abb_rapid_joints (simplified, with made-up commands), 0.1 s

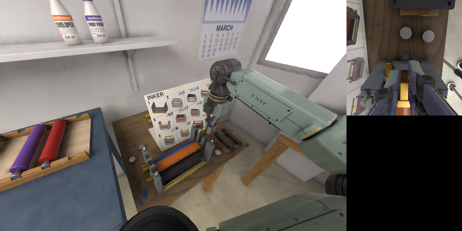R joints 100 107 -70 111 -67 101 90, 544 -274 989, 0 0 -100, -96 -27 0, 10. Torso joints 616. Base. Head -15 39. Camera 238 -23 1356, 74 -21 -64, -27 -96 0
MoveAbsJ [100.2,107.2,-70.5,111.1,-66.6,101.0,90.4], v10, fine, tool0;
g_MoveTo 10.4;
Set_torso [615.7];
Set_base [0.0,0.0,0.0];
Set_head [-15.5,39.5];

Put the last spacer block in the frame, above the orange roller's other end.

MoveAbsJ [100.3,106.8,-71.0,111.6,-67.0,100.4,90.6], v20, fine, tool0;
g_MoveTo 0.0;
